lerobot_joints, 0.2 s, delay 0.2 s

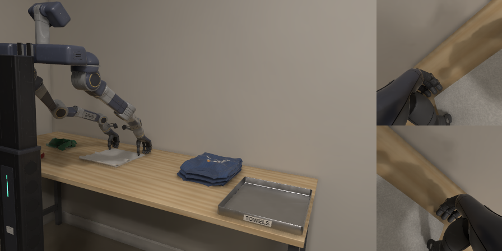R joints 3 57 -74 21 45 -33 30, 688 -114 21, -5 0 -100, 100 3 -5, 50, tips 15 14 124, 21 80 125, 4 79 126, -13 80 122, -28 81 109. L joints -2 51 -29 22 13 -37 17, 688 122 21, -4 0 -100, -100 3 4, 50, tips 15 -14 124, 21 -80 125, 4 -79 125, -12 -79 122, -28 -82 110. Torso joints 721. Base. Camera -1011 -1243 607, 89 42 -19, 43 -90 5
{"right_j1.pos": 2.5, "right_j2.pos": 57.2, "right_j3.pos": -73.9, "right_j4.pos": 20.7, "right_j5.pos": 44.8, "right_j6.pos": -33.2, "right_j7.pos": 30.4, "right_grip.pos": 52, "right_thumb_x.pos": 15.0, "right_thumb_y.pos": 14.0, "right_thumb_z.pos": 124.4, "right_index_x.pos": 21.3, "right_index_y.pos": 79.5, "right_index_z.pos": 125.1, "right_middle_x.pos": 3.9, "right_middle_y.pos": 79.0, "right_middle_z.pos": 125.5, "right_ring_x.pos": -12.9, "right_ring_y.pos": 80.0, "right_ring_z.pos": 121.7, "right_little_x.pos": -27.6, "right_little_y.pos": 81.5, "right_little_z.pos": 109.4, "left_j1.pos": -1.7, "left_j2.pos": 50.6, "left_j3.pos": -29.2, "left_j4.pos": 22.1, "left_j5.pos": 13.3, "left_j6.pos": -36.7, "left_j7.pos": 17.5, "left_grip.pos": 52, "left_thumb_x.pos": 15.3, "left_thumb_y.pos": -14.0, "left_thumb_z.pos": 124.0, "left_index_x.pos": 20.8, "left_index_y.pos": -79.6, "left_index_z.pos": 125.4, "left_middle_x.pos": 3.9, "left_middle_y.pos": -79.1, "left_middle_z.pos": 125.5, "left_ring_x.pos": -12.3, "left_ring_y.pos": -79.5, "left_ring_z.pos": 121.9, "left_little_x.pos": -27.7, "left_little_y.pos": -81.8, "left_little_z.pos": 109.7, "t1.pos": 721.4, "forward.pos": 0.0, "left.pos": 0.0, "turn_left.pos": 0.0}

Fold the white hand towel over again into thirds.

{"right_j1.pos": 2.2, "right_j2.pos": 57.1, "right_j3.pos": -73.7, "right_j4.pos": 20.1, "right_j5.pos": 44.9, "right_j6.pos": -33.0, "right_j7.pos": 30.1, "right_grip.pos": 52, "right_thumb_x.pos": 15.0, "right_thumb_y.pos": 14.0, "right_thumb_z.pos": 124.4, "right_index_x.pos": 21.4, "right_index_y.pos": 79.5, "right_index_z.pos": 125.1, "right_middle_x.pos": 3.9, "right_middle_y.pos": 79.0, "right_middle_z.pos": 125.5, "right_ring_x.pos": -12.9, "right_ring_y.pos": 80.0, "right_ring_z.pos": 121.7, "right_little_x.pos": -27.6, "right_little_y.pos": 81.4, "right_little_z.pos": 109.4, "left_j1.pos": -2.0, "left_j2.pos": 51.0, "left_j3.pos": -29.0, "left_j4.pos": 20.9, "left_j5.pos": 13.5, "left_j6.pos": -36.0, "left_j7.pos": 17.2, "left_grip.pos": 52, "left_thumb_x.pos": 15.3, "left_thumb_y.pos": -14.0, "left_thumb_z.pos": 124.0, "left_index_x.pos": 20.8, "left_index_y.pos": -79.6, "left_index_z.pos": 125.4, "left_middle_x.pos": 3.9, "left_middle_y.pos": -79.1, "left_middle_z.pos": 125.5, "left_ring_x.pos": -12.3, "left_ring_y.pos": -79.5, "left_ring_z.pos": 121.9, "left_little_x.pos": -27.7, "left_little_y.pos": -81.8, "left_little_z.pos": 109.7, "t1.pos": 721.3, "forward.pos": 0.0, "left.pos": 0.0, "turn_left.pos": 0.0}
